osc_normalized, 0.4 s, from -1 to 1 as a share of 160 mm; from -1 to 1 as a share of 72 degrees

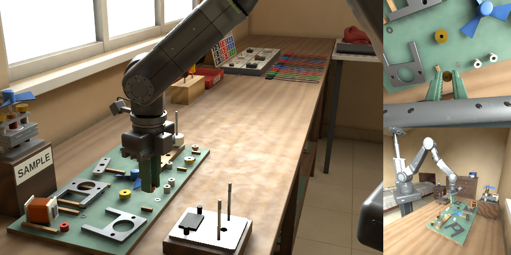R 531 287 65, 1 0 -100, 12 -99 0, 16. Base. Camera -18 809 466, 61 -72 -35, -76 -65 0

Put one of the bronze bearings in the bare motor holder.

[-0.465, -0.006, 0.252, -0.002, -0.001, 0.072, 1.00, 0.000, 0.000, 0.000]
